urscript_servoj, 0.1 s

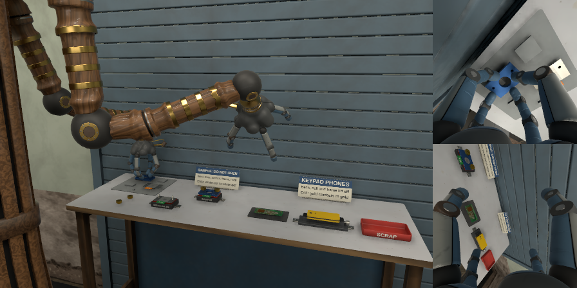R joints 38 -3 2 113 48 -84 -2, 610 -421 350, 73 34 -59, 64 -63 43, 195, tips 0 -110 179, 109 0 179, 0 109 179, -109 0 179. L joints 1 14 3 65 -1 -79 109, 630 276 38, 1 0 -100, 39 -92 0, 56, tips 0 31 176, 30 1 179, 0 -44 177, -28 1 179. Torso joints 705. Base. Camera -327 -1056 571, 73 65 -23, 66 -75 0
servoj([0.6687, -0.0491, 0.0401, 1.9748, 0.8335, -1.4589, -0.0265]) # right
rq_move(0) # right
set_thumb([0.000, -0.110, 0.179]) # right
set_index([0.109, 0.000, 0.179]) # right
set_middle([0.000, 0.109, 0.179]) # right
set_ring([-0.109, 0.000, 0.179]) # right
servoj([0.0223, 0.2438, 0.0582, 1.1428, -0.0140, -1.3777, 1.8995]) # left
rq_move(182) # left
set_thumb([0.000, 0.031, 0.176]) # left
set_index([0.030, 0.001, 0.179]) # left
set_middle([0.000, -0.044, 0.177]) # left
set_ring([-0.028, 0.001, 0.179]) # left
set_torso([0.705])
set_base([0.000, 0.000, 0.0000])

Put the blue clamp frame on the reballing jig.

servoj([0.6697, -0.0507, 0.0412, 1.9773, 0.8351, -1.4602, -0.0276]) # right
servoj([0.0035, 0.1765, 0.0534, 1.2994, -0.0066, -1.4146, 1.9201]) # left
rq_move(202) # left
set_index([0.018, 0.000, 0.173]) # left
set_middle([0.000, -0.038, 0.175]) # left
set_ring([-0.014, 0.000, 0.173]) # left
set_base([0.000, 0.000, 0.0001])
